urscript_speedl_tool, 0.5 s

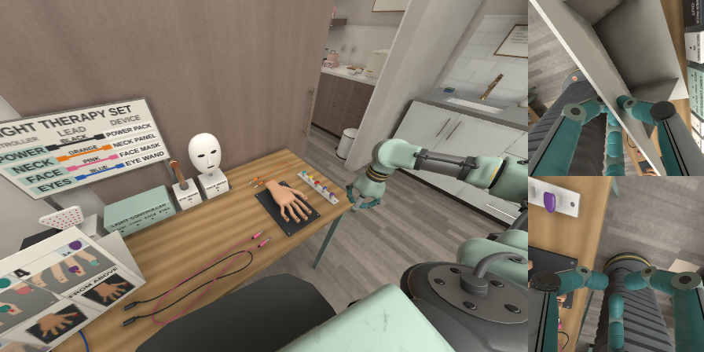R 337 519 406, -7 100 0, 34 2 -94, 21, tips 0 -19 133, 16 10 133, -16 9 133. L -518 325 42, -2 100 3, -69 -4 73, 0, tips 0 9 145, 5 -4 146, -5 -4 146. Base. Head -23 42. Camera 1491, 0 67 74, 100 0 0

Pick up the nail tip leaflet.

speedl(in_tool([0.002, 0.000, 0.000, 0.00, 0.01, -0.03]), a=5) # right
rq_move(216) # right
set_thumb([0.000, 0.000, 0.000]) # right
set_index([0.000, 0.000, 0.000]) # right
set_middle([0.000, 0.000, 0.000]) # right
speedl(in_tool([0.000, 0.000, 0.000, 0.00, 0.00, 0.00]), a=5) # left
rq_move(202) # left
set_thumb([0.000, 0.000, 0.000]) # left
set_index([0.000, 0.000, 0.000]) # left
set_middle([0.000, 0.000, 0.000]) # left
set_base([0.000, 0.000, 0.000])
set_head([0.00, 0.00])
